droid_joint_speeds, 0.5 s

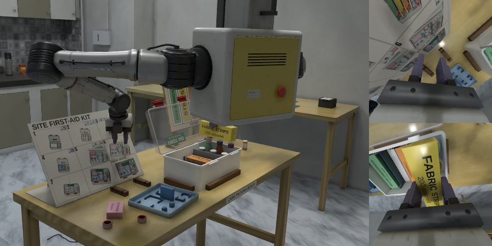R joints 80 54 -99 131 75 -77 61, 374 -202 205, 0 7 -100, 29 -95 -7, 45. L joints 95 58 -124 128 57 -51 47, 423 232 179, 28 -19 -94, -57 -82 0, 30. Torso joints 407. Base. Camera -896 827 588, 81 -54 -23, -55 -83 3

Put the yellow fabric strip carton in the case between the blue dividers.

[-0.08, -0.66, 0.02, 0.10, -0.09, -0.25, 0.73, 0.59, 0.00, 0.00, 0.00, 0.00, 0.00, 0.00, 0.00, 0.68, 0.000, 0.000, 0.000, 0.000]
